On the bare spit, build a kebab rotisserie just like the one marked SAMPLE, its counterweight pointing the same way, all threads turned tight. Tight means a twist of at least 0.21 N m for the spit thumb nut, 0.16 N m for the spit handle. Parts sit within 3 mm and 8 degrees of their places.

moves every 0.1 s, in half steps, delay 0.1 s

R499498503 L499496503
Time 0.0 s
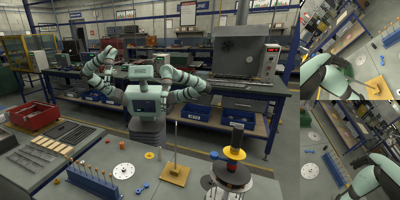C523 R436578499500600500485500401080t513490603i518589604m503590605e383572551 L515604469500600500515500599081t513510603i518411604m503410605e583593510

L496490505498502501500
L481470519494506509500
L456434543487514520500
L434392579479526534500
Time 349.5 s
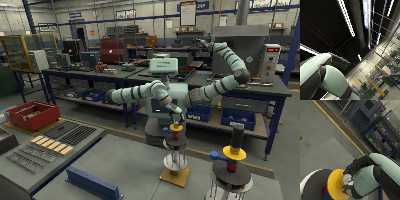C523 R529616442500600501586501450018t506524603i521552604m507557605e443590478 L585539585431550553538587467081t513510603i518411604m503410605e629571489

R496496498500538500500
R496496498500538500500t515524491
R498496501500538500500t515525490i497490496m498487494
R499496506498530501500
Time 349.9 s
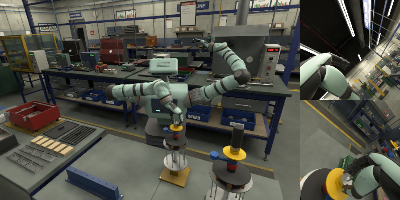C523 R529616441500600501572501430017t506524603i521554605m507555605e443584481 L584539584431550553538587467081t513510603i518411604m503410605e629571489

Rt515526489i497489496
Rt516527488i497488496m498486494
R498496504500502500500t518529487i498487495
Rm499485493
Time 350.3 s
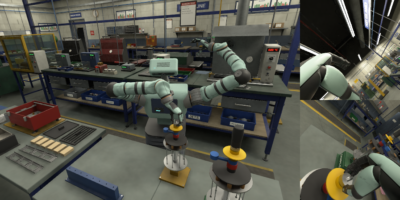C523 R529616441500600500562501422017t505525603i520554604m505555604e444581482 L585539585431550553538587467081t513510603i518411604m503410605e629571489

R499496503500486500500t518530486i497486495
R501496506500456500500
R501496506500450500500t509516496i498492498m500493498
R503496505500466500500t498500500i501499500m500500501
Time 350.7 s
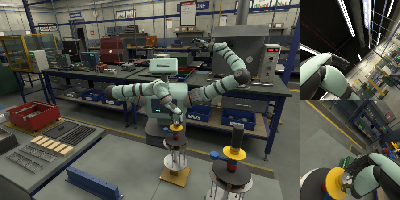C523 R528616441499600500577501436017t510525603i520555605m504554604e443585481 L584539584431550553538587467081t513510603i518411604m503410605e629571489

R503496508500484500500t496500499i501500499m500502500
R503496508500492500500t497500499i501501500m500503500
Rt499499499i500502499m500502499
R498498501500498500500t500499500i500502500m500502500
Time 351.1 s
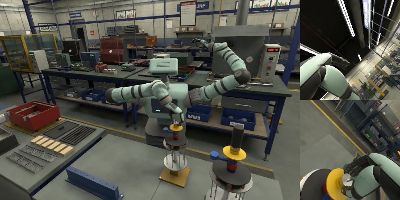C523 R529616441499600500584501446022t506522603i522556605m504557605e443588479 L585539585431550553538587467081t513510603i518411604m503410605e629571489

Rt503492500i500508500m500509500
Rt505490501i499506501m501508501
Rt505493501i499505501m501505501
Rt503498501
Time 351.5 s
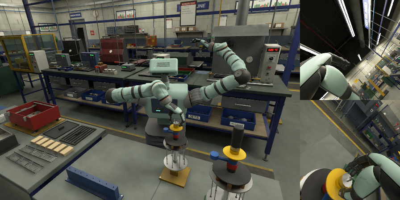C523 R529616441499600500584501446037t510514604i521563605m504564605e443589479 L585539585431550553538587467081t513510603i518411604m503410605e629571489

Rt502501500m501500500
R498496504499484498500
R498496504500458500500
R497498502500442500500
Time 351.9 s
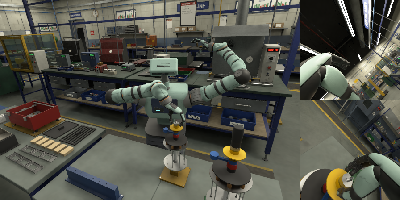C523 R529615441499600500589501454037t512514604i521564605m505565605e443590479 L585539585431550553538587467081t513510603i518411604m503410605e629571489

R498498501500436500500
R499498503500450500500
R500498504499476498500
hold
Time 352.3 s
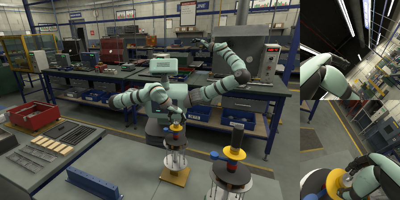C523 R529616441499600500600501492037t512514604i521564605m505565605e447597475 L585539584431550553538587467081t513510603i518411604m503410605e629571489

R498496504500500500500
Rt500505501i499494500m500494500
R497498502t500511501i499488500m500489500
R498498504t500509500i500491500m500491500
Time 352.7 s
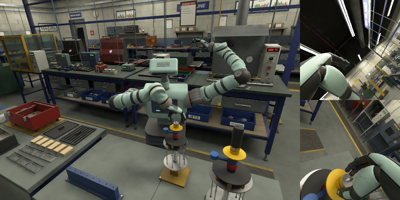C523 R529616441500600500600500494032t512517605i520561606m505561605e447598475 L584539585431550553538587467081t513510603i518411604m503410605e629571489

Rt501511498i500494499m500495499
Rt503522492i499490496m499490495
Rt504534484i498484494m499484492
Rt504535483i497484494m499483492
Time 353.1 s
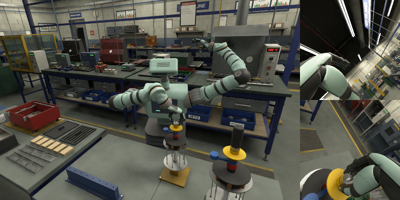C523 R529616441500600500600500493018t513523604i520553605m505556605e447598475 L584539585431550553538587467081t513510603i518411604m503410605e629571489

Rt504535482i497483493m500482491
hold
Rt504532484i498484494m499483492
Rt503530486i497486495m498484493
Rt502527489i497488496m498486495
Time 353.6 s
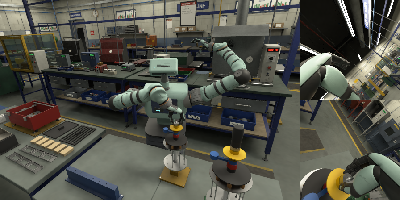C523 R529616441500600500600500493017t513524604i521553605m506555605e447598475 L584539585431550553538587467081t513510603i518411604m503410605e629571489

Rt502525490i497489496m500487495
Rt502523491i498490496m499488495
Rt502522492i499490497
Rt502521492i499491497m500489495
Rt502522492
R499496503500508500500t502523492i498490497m500488495
R499496503500524500500t502524491
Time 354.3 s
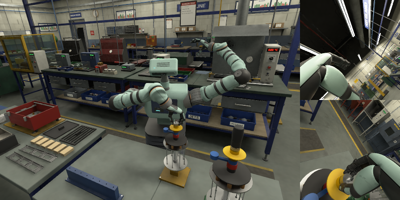C523 R529616441500600500600500492018t513523604i520553605m506555605e447598475 L584539585431550553538587467081t513510603i518411604m503410605e629571489

R499496503500534500500
R498496501500536500500
R498496501500536500500
R497496499500536500500
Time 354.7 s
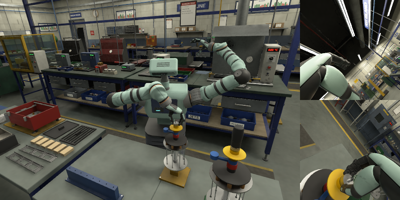C523 R529616442500600500595501469018t509523604i520552605m506556605e444595476 L585539585431550553538587467081t513510603i518411604m503410605e629571489

R497496499500538500500t508523492i498493497
R497496499500538500500
R496494498498538501500t512522493
R495494496498538501500t514523492m498485494
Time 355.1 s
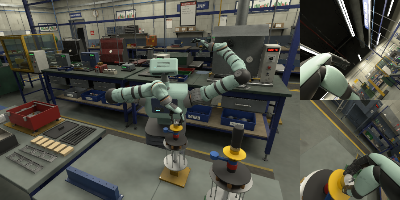C523 R529616442500600501583501444017t505524603i520551604m507557605e442589479 L585539585431550553538587467081t513510603i518411604m503410605e629571489

R493496497500538500500
R493496497500540500500t515524491m497484493
R493496497498532501500
Rt516525491i498493498m498483493
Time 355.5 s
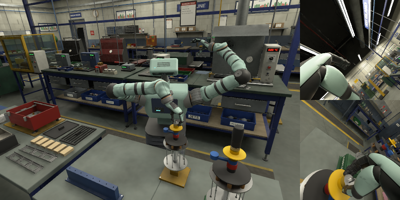C523 R530616442500600501565501424017t505524603i520551604m505557605e443582481 L585539585431550553538587467081t513510603i518411604m503410605e629571489

R492494498t517526490i498492497
R493494497500504500500i497491497
Rt517525490
Rt518525490
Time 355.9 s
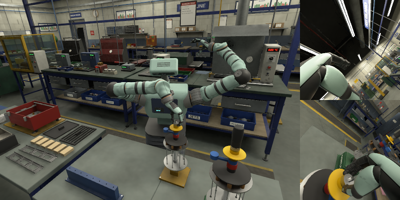C523 R529616442500600501563500422017t506524603i521551604m506557605e444581482 L585539585431550553538587467081t513510603i518411604m503410605e629571489

R494496499498488501500t518524491i497492497m499484493
R494496499498460501500t517523491
R491496496500452500500t498509497i499497499m500492497
R490494499500466500500t485488504i501502501m501502501
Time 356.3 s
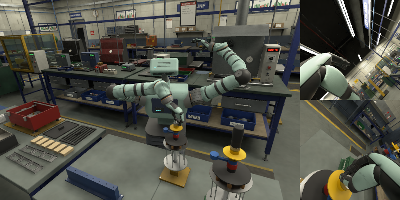C523 R530616442500600500576501436000t525539599i520549604m505555605e443584481 L585540585431550553537587467081t513510603i518411604m503410605e629571489

R489494502500484500500t484484505i501503501m501504501
R488496500500492500500t484485504i501504501m500504501
Rt486485503i501504500m500504500
Rt486483503i501504500m500504500
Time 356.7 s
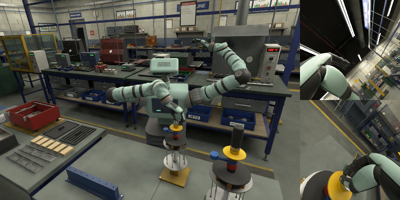C523 R530615442500600500584500445007t522535601i521553605m506559606e442588479 L585540585431550553537587467081t513510603i518411604m503410605e629571489

Rt488474503i500510500m500508500
Rt486470503m500505500
Rt484467502i499507501m500502500
Rt482465501i499503500
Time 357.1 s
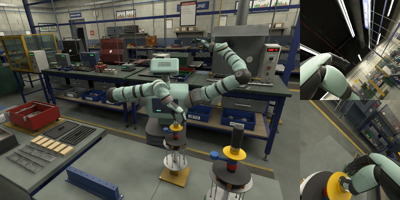C523 R531615442500600501584500445019t522532601i521562605m506565606e443588479 L586540585431550553537587467081t513510603i518411604m503410605e629571489

Rt480462500i499502500
Rt479461499
R491500501t496493499
Rt507513502
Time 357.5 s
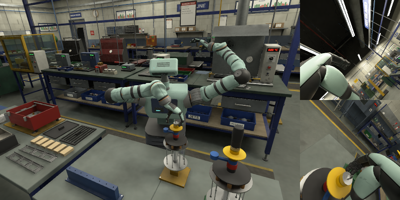C523 R527616441500600501584500445056t503495602i520564605m506565606e441589479 L583539584431550553538587467081t513510603i518411604m503410605e629571489

Rt509517502
Rt507512501
Rt503506500
hold
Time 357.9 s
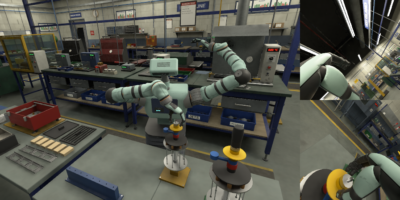C523 R529616442499600500584501446040t512512604i520565605m506565606e442588479 L585540585431550553537587467081t513510603i518411604m503410605e629571489

hold
hold
hold
hold
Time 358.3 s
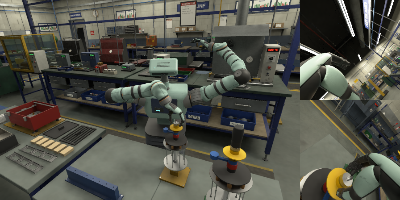C523 R529616441500600501584501446039t512513604i520565605m506565606e442588479 L584539585431550553538587467081t513510603i518411604m503410605e629571489

R499496503500470500500
R498498504500442500500
R497498502499436498500
R498498501500440500500t500502500i500497500m500496500
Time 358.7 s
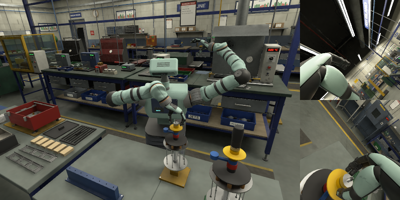C523 R529616442499600500596501471038t512513604i520565605m506565606e443593477 L585539585431550553538587467081t513510603i518411604m503410605e629571489

R501496502500462500500t500508500i500492500m500491500
R502496503500486500500t500511500i500488500m500488500
Rt500511500i500495500m500494499
R498498504t500499500i500495500m500496499
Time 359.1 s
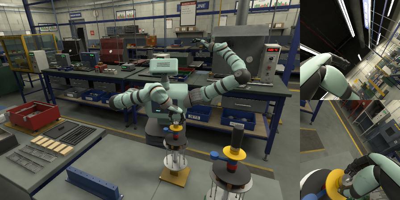C523 R529616441499600500600501494023t512519605i520555605m506555606e447597475 L585539585431550553538587467081t513510603i518411604m503410605e629571489

Rt502513496i499495498m499493497
Rt503526490i498488496m499486494
Rt503526490
Rt502527490m499487494
Rt502528489i498488496m499486494
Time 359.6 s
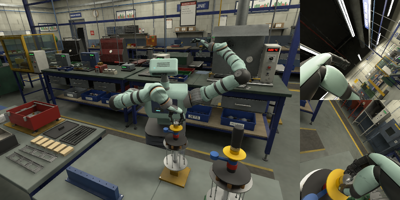C523 R529616441499600500600501494018t513522604i519553605m506554605e447597475 L584539585431550553538587467081t513510603i518411604m503410605e629571489

Rm499485493
Rt502530487i498487495
Rt502531486m499484492
R498496501500504500500t502529488i499488495m500485493
R498496501500516500500t501527489m500486494
R498496501499528498500
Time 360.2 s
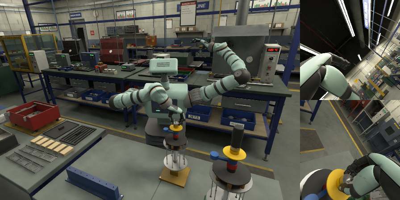C523 R529616442499600500600501491018t513522604i520552605m505554605e447597475 L584539585431550553538587467081t513510603i518411604m503410605e629571489

R498496501499536498500t501525490i498490497m499487494
R498496501500538500500t502524491i498492497
R498496501500536500500t504523491m499487494
R497496499500536500500t506522492
